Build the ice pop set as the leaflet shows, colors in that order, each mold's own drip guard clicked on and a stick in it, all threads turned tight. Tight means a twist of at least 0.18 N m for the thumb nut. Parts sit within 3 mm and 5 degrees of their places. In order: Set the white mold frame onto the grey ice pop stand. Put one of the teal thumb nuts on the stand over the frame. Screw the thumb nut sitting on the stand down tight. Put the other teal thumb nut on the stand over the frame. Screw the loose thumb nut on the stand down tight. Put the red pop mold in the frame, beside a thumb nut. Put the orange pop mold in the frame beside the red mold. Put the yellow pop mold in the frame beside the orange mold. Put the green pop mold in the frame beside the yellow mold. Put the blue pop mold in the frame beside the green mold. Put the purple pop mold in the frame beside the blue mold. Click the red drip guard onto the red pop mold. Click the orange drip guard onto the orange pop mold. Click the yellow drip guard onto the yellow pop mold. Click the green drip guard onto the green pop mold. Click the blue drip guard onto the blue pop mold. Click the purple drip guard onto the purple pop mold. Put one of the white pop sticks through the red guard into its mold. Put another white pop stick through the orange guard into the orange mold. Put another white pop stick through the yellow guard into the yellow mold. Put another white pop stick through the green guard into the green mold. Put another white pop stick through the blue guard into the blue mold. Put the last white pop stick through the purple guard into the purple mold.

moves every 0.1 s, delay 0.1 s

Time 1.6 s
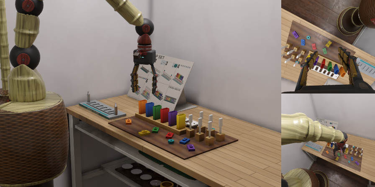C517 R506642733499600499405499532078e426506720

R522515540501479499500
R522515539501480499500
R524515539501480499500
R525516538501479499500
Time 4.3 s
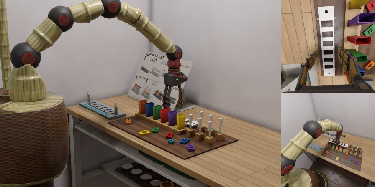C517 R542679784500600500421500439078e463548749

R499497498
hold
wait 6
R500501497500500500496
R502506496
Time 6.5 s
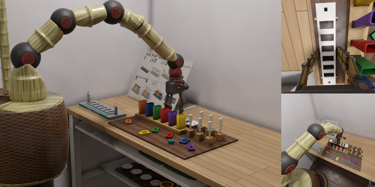C517 R543689782500600500421500439072e466555749

hold
hold
hold
hold
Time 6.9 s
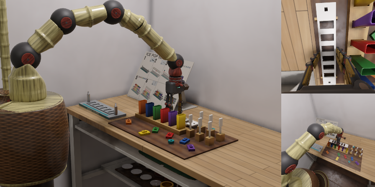C517 R543689782500600500421500439057e466554749

R499497499
R499493499
R499486499
R500474499
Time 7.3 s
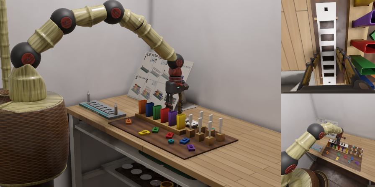C517 R543688782500600500421500439057e466553749

R499464500
R496458501
R490458503
R480462508500501500500
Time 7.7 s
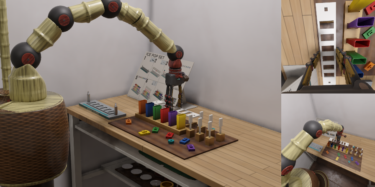C517 R542675782500600500421500439057e461543748

R469468513
R459478517
R453486520
R448495522
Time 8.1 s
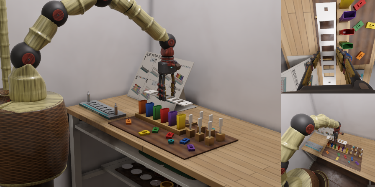C517 R529663788501600500420501439057e450531750

R448499523
R446502523500501501500
R446502523
R446503523
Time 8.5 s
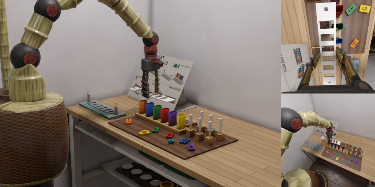C517 R508664798501600499420500440057e439525755

R446502523
R445503522
R446502523
R446503522501501501500
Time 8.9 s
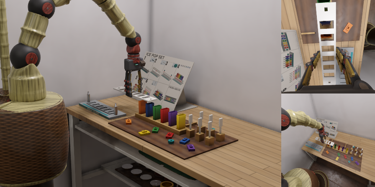C517 R486666808501600499420500440057e428521760

R447502523
R447502523
R448503522
R453505520
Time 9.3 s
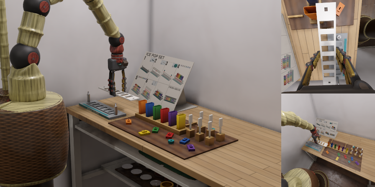C517 R465667818501600500419501441057e418519764

R459505518
R466506514
R474506510
R484506506
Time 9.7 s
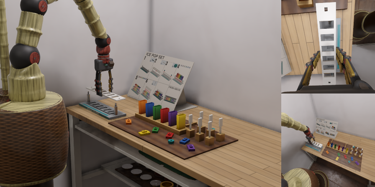C517 R449670825501600500419501441057e411519769

R492504502
R497502500
hold
hold
